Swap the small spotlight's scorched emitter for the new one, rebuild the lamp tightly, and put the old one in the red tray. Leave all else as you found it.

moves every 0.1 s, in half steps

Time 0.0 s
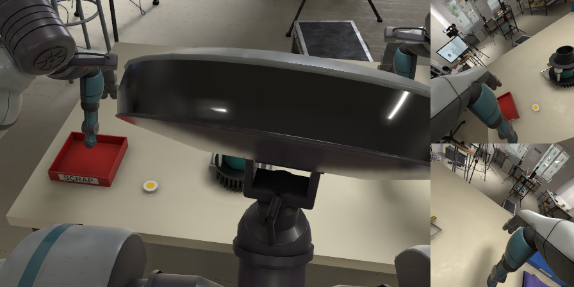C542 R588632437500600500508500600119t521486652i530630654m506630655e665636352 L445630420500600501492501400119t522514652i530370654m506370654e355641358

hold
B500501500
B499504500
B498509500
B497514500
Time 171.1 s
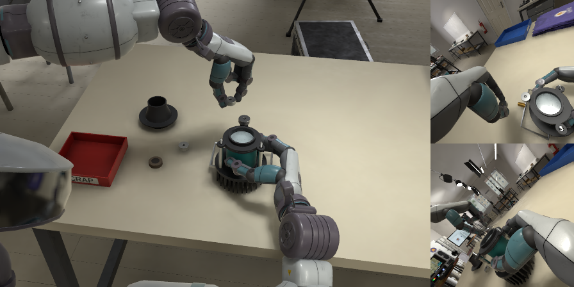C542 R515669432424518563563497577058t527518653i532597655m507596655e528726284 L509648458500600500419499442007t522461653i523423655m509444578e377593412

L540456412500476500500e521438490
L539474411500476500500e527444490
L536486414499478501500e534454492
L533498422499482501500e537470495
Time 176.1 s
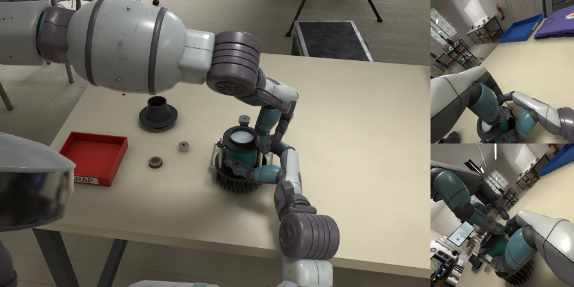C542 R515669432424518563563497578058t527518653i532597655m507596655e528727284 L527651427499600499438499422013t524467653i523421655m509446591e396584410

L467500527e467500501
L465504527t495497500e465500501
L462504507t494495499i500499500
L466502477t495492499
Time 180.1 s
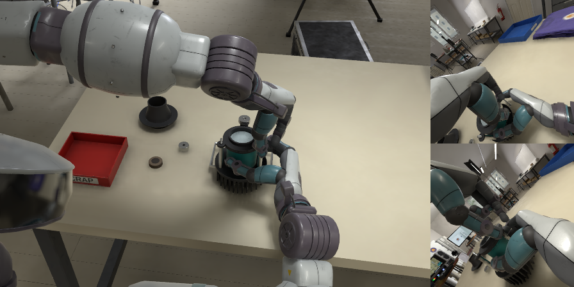C542 R515669432424518563563497577058t527518653i532597655m507596655e528727284 L526651423500600500438500422012t521465653i523419655m508446593e394583410

L520504531e517504500
L504504533e503500500
L480502525e479500501
L466502528e467500501
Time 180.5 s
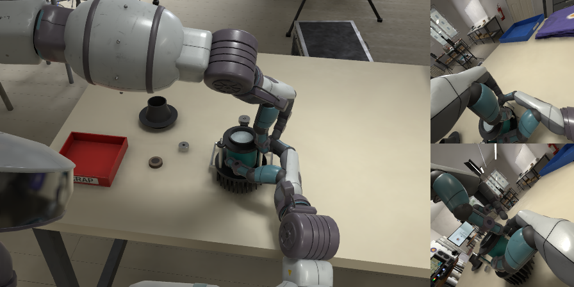C542 R515669432424518563563497577058t527518653i532597655m507596655e528726284 L526651428500600500438499422016t528469654i523419655m508446593e395584410

L465504530t493496499
L462504507t491493499
L465500479t492490498
L487502465t498494499
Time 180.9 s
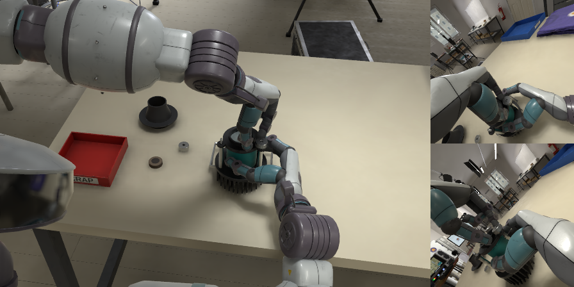C542 R515669432424518563563497578058t527518653i532597655m507596655e528727284 L519651427500600500438500422011t519464653i523418655m508446593e387584410

L516502470t501500500
L531504472t503502501
L534504472i501506499e534490497
L537504503t501501500i501507499
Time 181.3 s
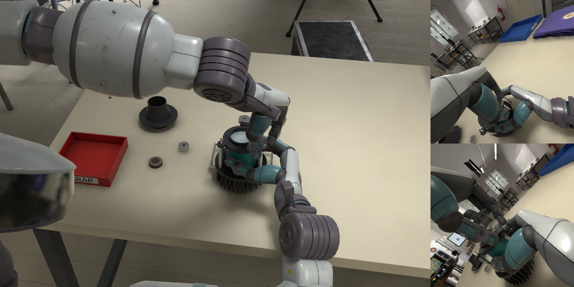C542 R515669432424518563563497577058t527518653i532597655m507596655e528727284 L524651422500600500438500422013t521465654i523417655m508446593e392583410

L541502538i500507499
L518506547i500501500
L487504532i500499500
R500522503 L466502528e462498501
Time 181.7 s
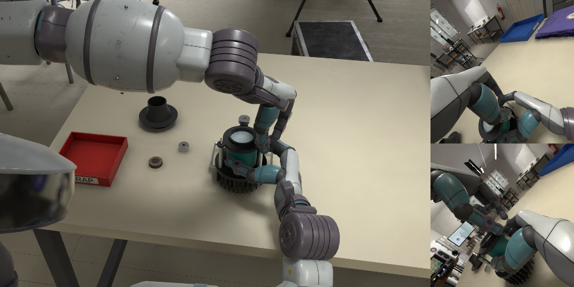C542 R515669432424518563563497577058t527519653i532597655m507596655e528727284 L526651428499600499438499422016t527470654i523420655m508446593e395584410

L463504528t494496499
L462504507t493493498
R500520503 L465504479t494490498
R500520503 L489502466
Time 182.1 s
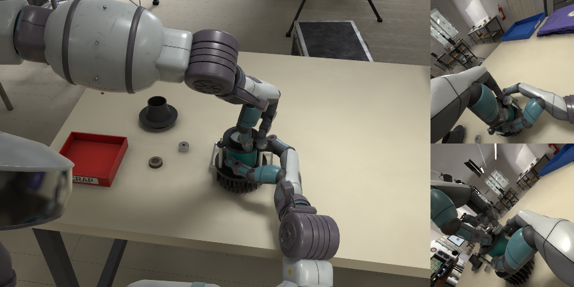C542 R515669432424518563563497578058t527518653i532597655m507596655e528726283 L519651427500600500438500422011t520464653i523419655m508446593e387584410

L516502470t501500500
L531504472t502502501e534490497
L533504473
L537502503i501507499
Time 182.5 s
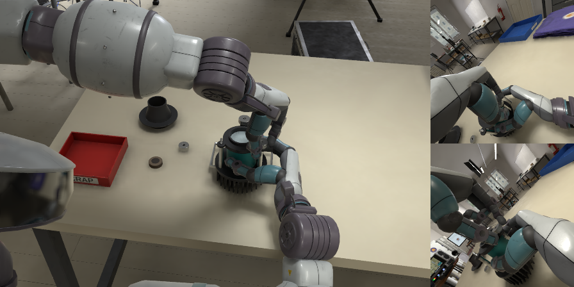C542 R515669432424518563563497577058t527518653i532597655m507596655e528727284 L524651422500600500438500422014t521465653i523416655m508446593e392582410

L541502538i501507499
L518504547i500502500
L487504532i499499500
L466502528t498496499e462498501
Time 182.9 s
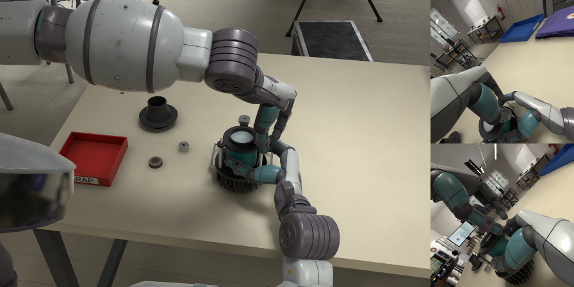C542 R515669432424518563563497578058t527519653i532597655m507597655e528727284 L526651428499600499438499422017t527470654i523419655m508446593e395584410

L463504528t494495499i500499500e465500501
L462504507t493492498e460496500
L466506477t494489498e467494498
R500522503 L487502465t499494499e492490497
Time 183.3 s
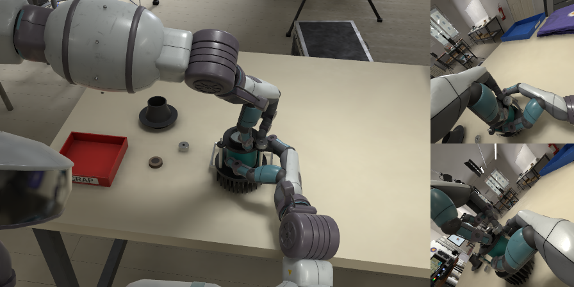C542 R515669432424518563563497578058t527518653i532597655m507596655e528726283 L519651427500600500438500422011t519463653i523418655m508446593e387583410

L516502470t501500500e513494499
L530502473t502502501e533496499
R500520503 L534504472i501506499e533496499
L538504502t501502500i501508499e537504500
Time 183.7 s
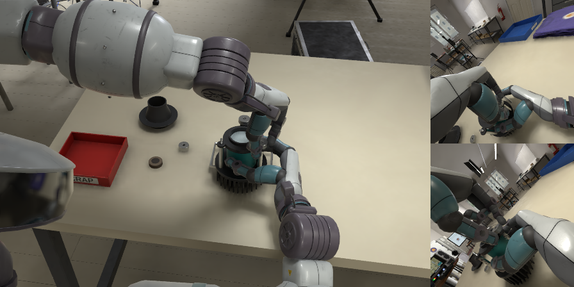C542 R515669432424518563563497577058t527518653i532597655m507596655e528727284 L524651422500600500438500422013t521465654i523416655m508446593e392582410

L541502538i501508499e540508500
L517504548i500502500
L487504532i500499500
R500520503 L467502527
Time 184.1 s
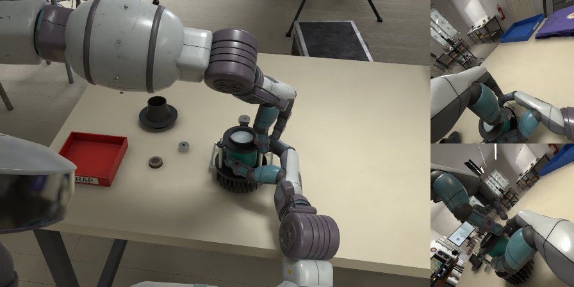C542 R515669432424518563563497578058t527519653i532597655m507597655e528727284 L526651428499600499438499422017t527470654i523420655m508446593e395584410

L463504528t494495499i500498500
L462504507t492492499
L465502479t493489498e462492498
L487502465t498494499e489488497
